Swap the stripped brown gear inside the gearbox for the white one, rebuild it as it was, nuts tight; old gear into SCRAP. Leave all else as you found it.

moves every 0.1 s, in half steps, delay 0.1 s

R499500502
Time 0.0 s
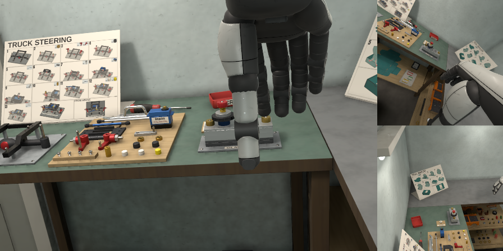C520 R519542369500600501531499595136t521485675i530648677m506649678r482650673l460647646e413466357

B504498500
B514493500
B527486500
R503500504 B539479499
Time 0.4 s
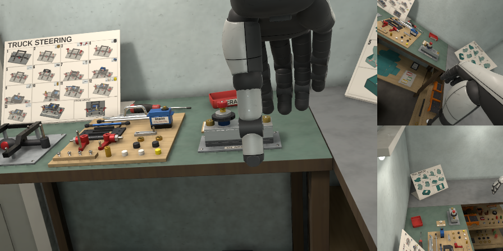C520 R521542372500600501531499595136t521484675i530648677m506649678r482650673l460647646e415466358

R503500504 B548475499
B551473499
B549474499
B544477500
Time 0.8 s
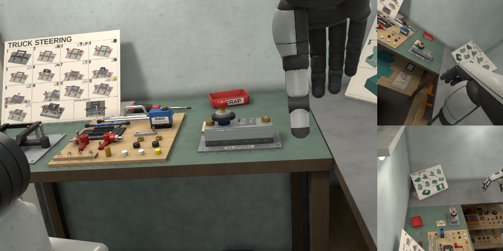C520 R537542386500600501531499595136t521484675i530648677m506649678r482650673l460647646e431466374

B536482500
B524488500
B510495500
hold
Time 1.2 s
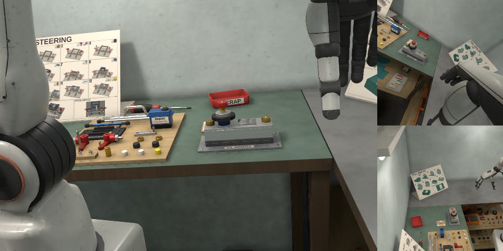C520 R550543400500600500531500595136t521484675i530648677m506649678r482650673l460647646e444466386

hold
hold
hold
hold
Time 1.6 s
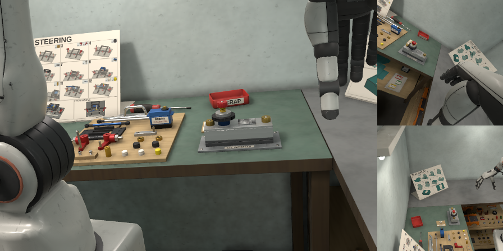C520 R549542399500600501531499595136t521484675i530648677m506649678r482650673l460647646e444466387

hold
hold
R499508502e500508500
R499524502e500524500
R497540501e500538500
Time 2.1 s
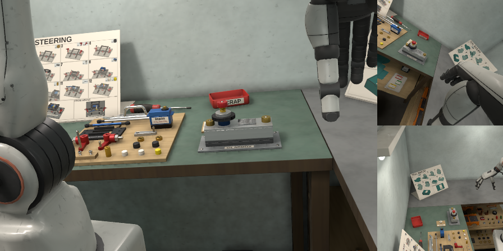C520 R550544399500600501531499595136t521484675i530648677m506649678r482650673l460647646e444467387

R498546499e500542500
R500548500e500542500
R500542500e500540500
R497530501e498540499
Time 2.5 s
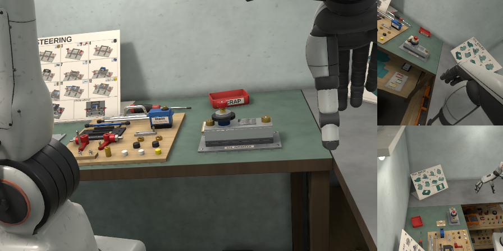C520 R550554399500600501531499595136t521484675i530648677m506649678r482650673l460647646e444476387

R497514501e497528501
hold
hold
hold
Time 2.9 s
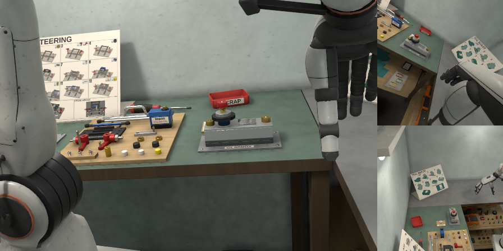C520 R550557399500600501531499595136t521484675i530648677m506649678r482650673l460647646e444481387

hold
hold
Rr500499500
Ri502500500m501500500r500474501l501492504
Ri503500500m502500500r501432485l504456509
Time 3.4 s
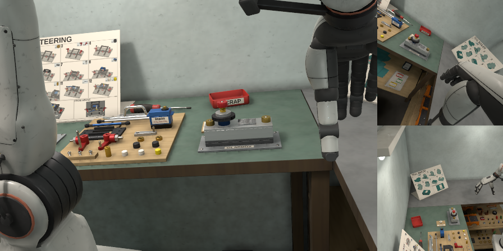C520 R550557399500600501531499595136t521485675i530648677m506649678r482648673l460647646e444481387

Ri503500500m503500500r503415443l509417484
Rr503445429l509423442
Rr502482446l505464438
Rl500496461
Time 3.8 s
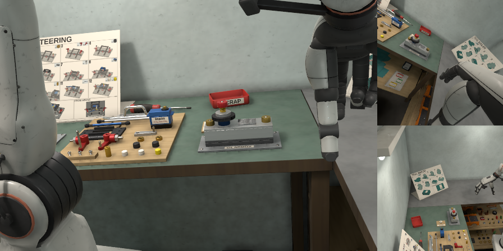C520 R550557399500600501531499595136t521484675i533648677m509649678r485557607l470553609e444481387

Rr500500493l500501491
R498500504t500502501i500495501m500498500r500501497l501501495
R491500522500502500500t500507501i500489501m500492500
R481498546500504500500t500513501i500486500m500488500
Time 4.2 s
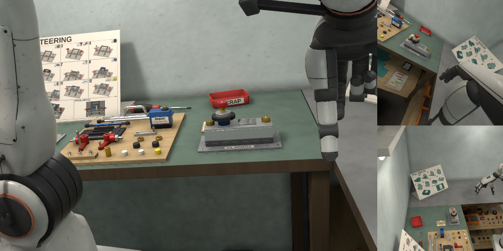C520 R549557400500600501531499595136t521485675i533644678m509648678r486557594l470555587e444481387

R466498575500506500500t500513501i500489500m500488500
R456500599501506498500i500489500m500488500
R450500616501508498500i500488500m500488500
R449500622501510498500i500489500m500488500
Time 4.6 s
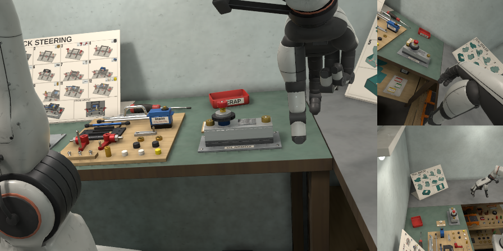C520 R542558418500600500536500593106t522501679i533627678m509631678r486557594l470556585e435481389

R447498626504510497500t500502498i500488500m500488500
R445498625504508497500t500509499i500488500m500488500
R445500625504508497500t500511500i500488500m500488500
R447500626504510497500t500512500i500488500m500488500
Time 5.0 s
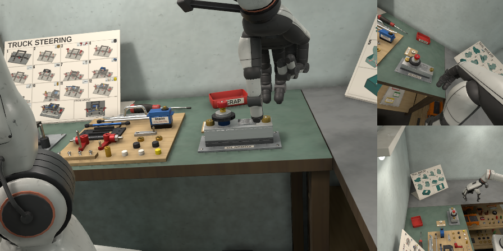C520 R530558445500600500542500591084t522507676i533611678m509615678r486557594l470556585e423481387

R447498626505510498500t500513500i500488500m500488500
R447498626505508498500t500512500i500495500m500489500
R451500619505508498500t500511500i500496500m500495500
R454500607505508498500t500511500m500496500
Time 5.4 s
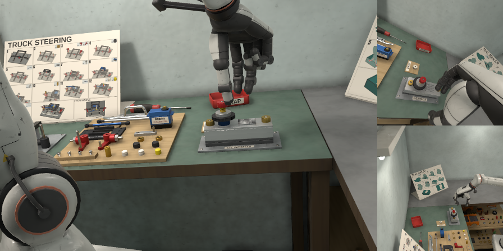C520 R520558469501600500548499588057t522521677i533599678m509601678r486557594l470556585e422482382

R465498581505506498500t500511500
R476498555503504499500t500503499i500498499m500497499l500500499
R487500529t501513497i500492498m500492497r500500497l501500497
Rt499503500i500501500m500501500r500499500l501500500
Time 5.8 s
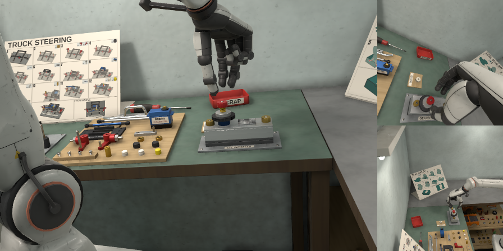C520 R512558488501600501553499585041t522533676i533595677m509596677r486557593l469556585e427481383

R500498500t500506500i500499500m500498500r500500499l501500499
Rt499497502i500505501m500504502r500500502l500500501
hold
hold
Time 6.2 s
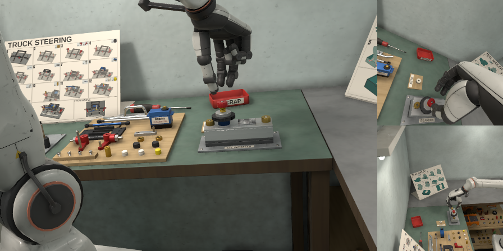C520 R512558489501600502553498585037t521537676i533596678m509595678r486557593l470556584e427481383

R499516497t500499500
R497530496
R496534498
R498530499
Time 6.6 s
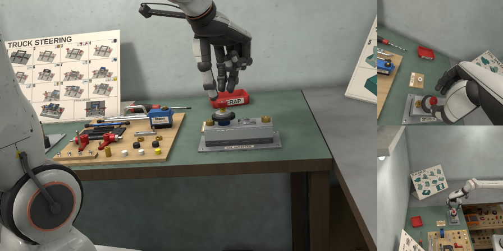C520 R512562488501600502553498585040t521536677i533597678m509597678r486557594l470556585e427481383

R499530497
R499524497
R498512499
R500502500
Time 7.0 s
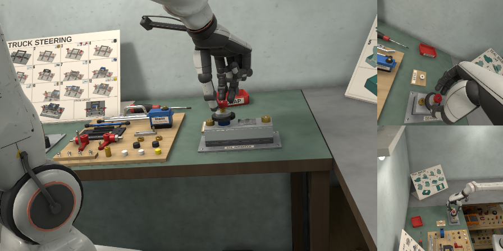C520 R511568488501600502553498585040t521536677i533597678m509597678r486557594l470556585e428481384

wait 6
R501498498t500506500i500496500m500494500
hold
Rt500505500i500495500m500494500
Rt500505500i500495500m500494500
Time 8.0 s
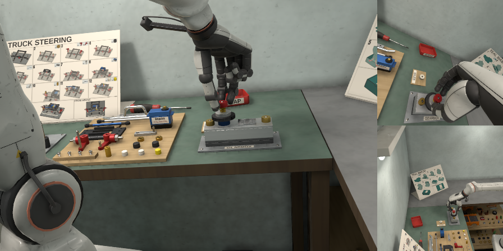C520 R512568488501600502553498585030t521541677i533594678m509591678r486557594l470556585e428481384

Rt500504500i500495500m500494500
Rt500505500i500495500m500499499
Rt500505500i500495500
R499500497502498501500t500505500i500495500
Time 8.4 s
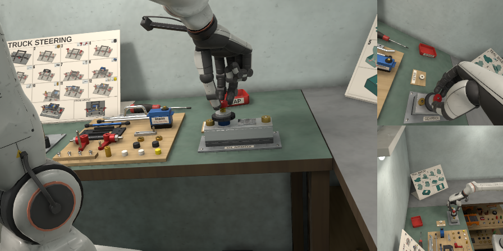C520 R512568488501600502553498585021t522546677i533588678m509588679r486557594l470556585e428481384

R499500497500482500500t500499500i500498500
R501498498500466500500t501509497i499496498m500495498r500500498l501500499
R501498498500456500500t501516495i499492497m500491497r500500496l501500496
R501498498502450501500t502525491i498489496m500488495r500500496
